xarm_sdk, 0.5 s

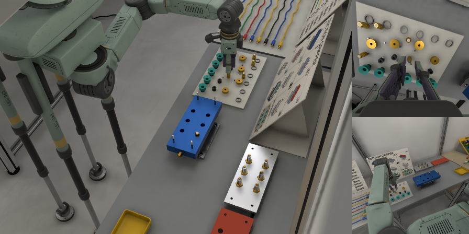R 540 374 910, 0 0 -100, 37 -93 0, 22. Base. Camera 1073 -720 2029, -39 53 -75, 85 52 -8
arm.set_servo_cartesian([540.3, 374.2, 909.7, 180.0, 0.3, 21.7])
arm.set_gripper_position(154)
base.move(0.0, 0.0, 0.0)

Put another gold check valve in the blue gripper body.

arm.set_servo_cartesian([540.0, 375.5, 903.6, 180.3, 0.1, 21.7])
base.move(-0.1, 0.2, 0.0)
